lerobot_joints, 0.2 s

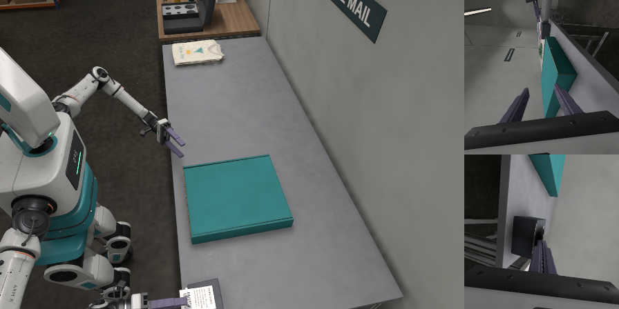R joints 53 96 -112 123 -67 -48 53, 429 -429 99, 96 1 -26, 26 1 96, 0. L joints 79 71 -127 92 -143 -50 130, 489 241 120, 52 -85 -10, -20 0 -98, 67. Torso joints 376. Base. Camera 517 -763 1181, 14 65 -75, 98 -20 1
{"right_j1.pos": 53.2, "right_j2.pos": 96.0, "right_j3.pos": -112.2, "right_j4.pos": 122.7, "right_j5.pos": -66.9, "right_j6.pos": -48.5, "right_j7.pos": 52.8, "right_grip.pos": 0, "left_j1.pos": 79.3, "left_j2.pos": 71.0, "left_j3.pos": -126.8, "left_j4.pos": 91.8, "left_j5.pos": -143.1, "left_j6.pos": -50.0, "left_j7.pos": 129.6, "left_grip.pos": 52, "t1.pos": 375.7, "forward.pos": 0.0, "left.pos": 0.0, "turn_left.pos": 0.0}

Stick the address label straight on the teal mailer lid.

{"right_j1.pos": 54.3, "right_j2.pos": 98.5, "right_j3.pos": -109.4, "right_j4.pos": 125.0, "right_j5.pos": -60.5, "right_j6.pos": -42.2, "right_j7.pos": 47.9, "right_grip.pos": 4, "left_j1.pos": 79.3, "left_j2.pos": 71.0, "left_j3.pos": -126.8, "left_j4.pos": 91.8, "left_j5.pos": -143.1, "left_j6.pos": -50.0, "left_j7.pos": 129.6, "left_grip.pos": 52, "t1.pos": 375.7, "forward.pos": 0.0, "left.pos": 0.0, "turn_left.pos": 0.0}
